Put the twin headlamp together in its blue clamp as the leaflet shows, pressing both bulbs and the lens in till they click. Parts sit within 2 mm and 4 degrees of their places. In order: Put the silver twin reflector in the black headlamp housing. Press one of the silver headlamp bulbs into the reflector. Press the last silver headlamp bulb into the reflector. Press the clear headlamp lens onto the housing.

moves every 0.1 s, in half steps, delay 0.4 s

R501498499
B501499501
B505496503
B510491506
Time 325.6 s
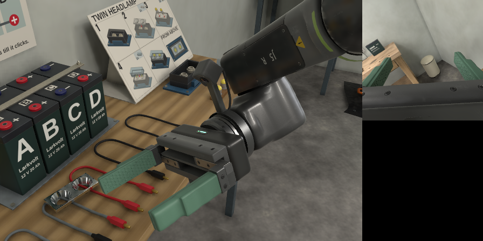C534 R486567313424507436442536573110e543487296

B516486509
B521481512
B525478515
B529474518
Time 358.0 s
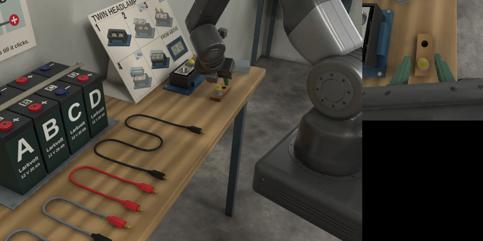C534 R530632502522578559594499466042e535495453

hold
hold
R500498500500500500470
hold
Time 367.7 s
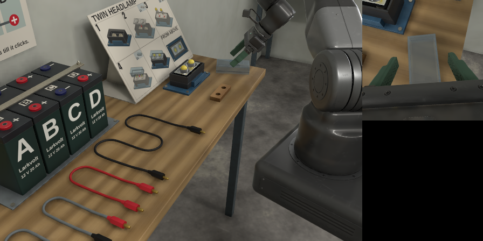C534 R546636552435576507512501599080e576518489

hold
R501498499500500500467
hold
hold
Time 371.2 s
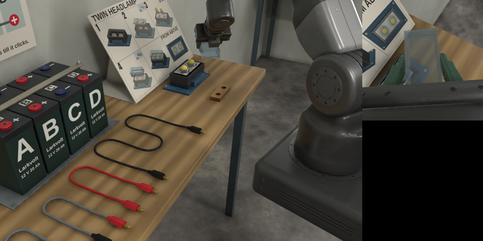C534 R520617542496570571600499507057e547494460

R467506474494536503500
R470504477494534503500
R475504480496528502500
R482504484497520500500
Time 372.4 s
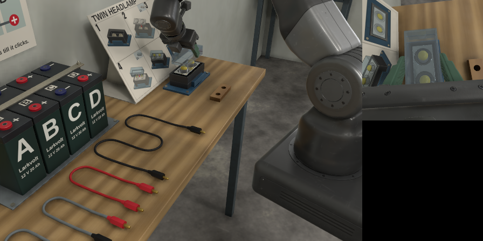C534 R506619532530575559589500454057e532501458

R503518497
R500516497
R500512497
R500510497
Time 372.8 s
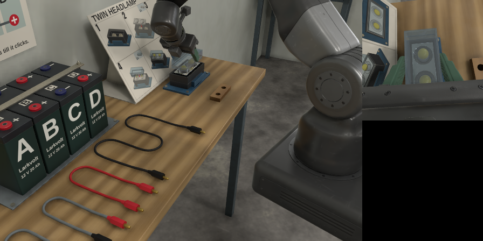C534 R506624532530575559589500454057e530504460

R501512499
R501516499
R501520499
R501528499
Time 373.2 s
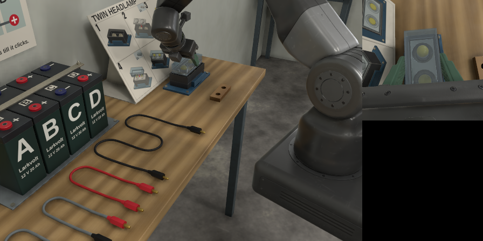C534 R506628532530575559589500454057e528506462

R500528500
R500524500
R500510500
R500496500
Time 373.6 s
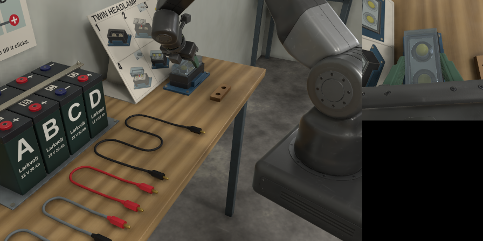C534 R506630532530575559589500454058e528507463

R500492500
hold
hold
R499496499
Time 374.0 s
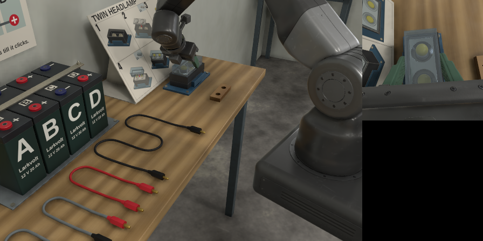C534 R506630532530575559589500454058e528507463

R499498499500500500519
hold
hold
hold
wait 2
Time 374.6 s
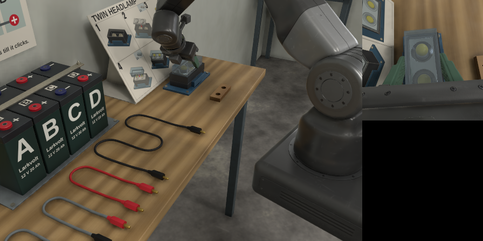C534 R506630532530575559589500454058e528507462

hold
hold
R500478494
R497456489
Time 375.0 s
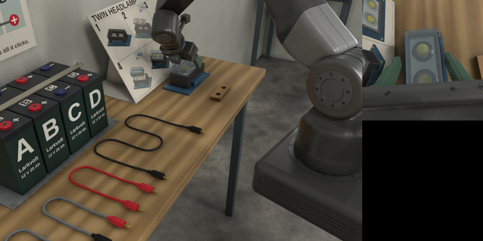C534 R505630532530575559589500454077e528507462

R491434475
R483424460
R474422446
R471432440
R477448448
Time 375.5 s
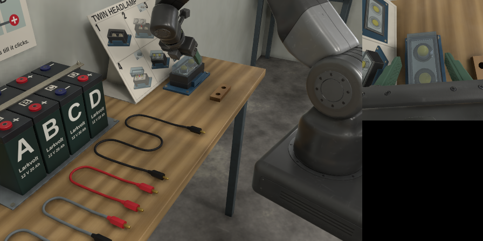C534 R504622529530575559589500454077e530502458

R483462462
R491480480
hold
R501500499
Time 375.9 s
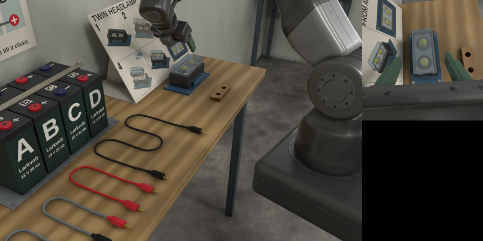C534 R499608519530575559589501454077e532494449

hold
hold
hold
hold
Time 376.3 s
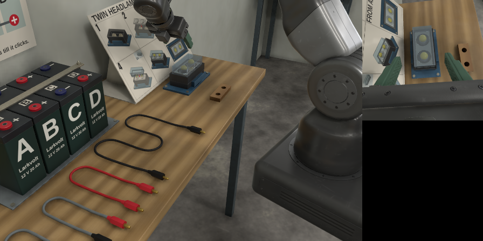C534 R497605516530575559589500454077e532491445

hold
hold
hold
hold
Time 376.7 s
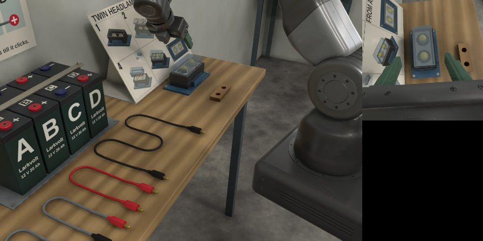C534 R497605516530575559589500454077e532491444

hold
hold
hold
hold
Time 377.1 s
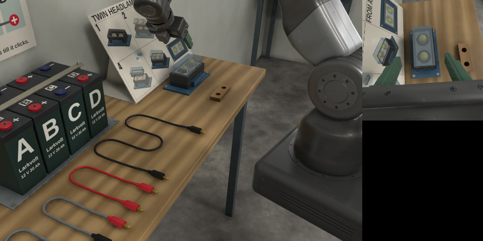C534 R497605516530575559589500454077e532491444

done
